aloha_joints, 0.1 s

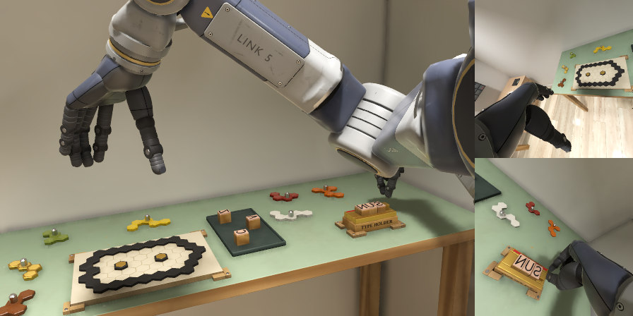R joints 81 15 -33 107 12 -81 -4, 366 -512 944, 2 -2 -100, 77 -64 3, 0, tips 15 36 125, 16 55 126, 7 44 72, -10 40 64, -22 40 57. L joints -50 78 54 101 -58 -98 -34, 527 138 1180, 0 0 -100, -100 0 0, 96, tips 15 12 123, 21 -106 124, 4 -106 125, -13 -107 122, -28 -104 102. Torso joints 657. Base. Camera 111 488 1322, 54 -79 -27, -83 -55 -5
[-0.877, 1.362, 0.938, 1.755, -1.013, -1.712, -0.593, 1.00, 0.015, 0.012, 0.123, 0.021, -0.106, 0.124, 0.004, -0.106, 0.125, -0.013, -0.107, 0.122, -0.028, -0.104, 0.102, 1.413, 0.267, -0.582, 1.870, 0.211, -1.415, -0.068, 0.00, 0.015, 0.036, 0.125, 0.016, 0.055, 0.126, 0.007, 0.044, 0.072, -0.010, 0.040, 0.064, -0.022, 0.040, 0.057, 0.657, 0.000, 0.000, 0.000]

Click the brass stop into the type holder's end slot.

[-0.878, 1.361, 0.939, 1.758, -1.013, -1.712, -0.594, 1.00, 0.015, 0.012, 0.123, 0.021, -0.106, 0.124, 0.004, -0.106, 0.125, -0.013, -0.107, 0.122, -0.028, -0.104, 0.102, 1.402, 0.368, -0.546, 1.930, 0.266, -1.559, -0.041, 0.26, 0.015, 0.019, 0.125, 0.015, 0.076, 0.126, 0.007, 0.044, 0.074, -0.010, 0.040, 0.066, -0.022, 0.040, 0.059, 0.657, 0.000, 0.000, 0.000]
